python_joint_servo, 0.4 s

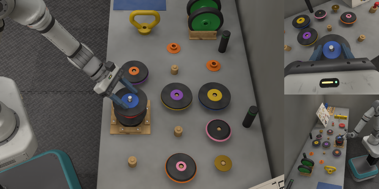R joints -1 19 138 -108 40 -29, 518 -131 990, 50 -61 -62, -78 -63 0, 61. Torso joints 516. Camera 256 -772 2041, 24 50 -83, 90 -43 0
arm.servo_j([-0.012, 0.325, 2.404, -1.883, 0.698, -0.505])
arm.gripper.move(0.061)
torso.move(0.516)

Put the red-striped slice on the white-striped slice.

arm.servo_j([-0.014, 0.432, 2.414, -2.006, 0.745, -0.338])
arm.gripper.move(0.051)
